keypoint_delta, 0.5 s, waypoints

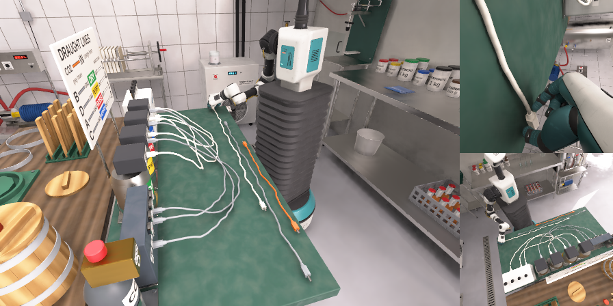R -122 629 1499, -21 72 66, -95 0 -31, 15, tips 15 26 124, 16 68 125, 7 44 74, -10 41 66, -21 40 59. Base. Camera 1444, 0 56 83, 100 1 0

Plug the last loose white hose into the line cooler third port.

R500501501494500497505500501t500504500i499496500m500500500r500500500l500500500 B500500500
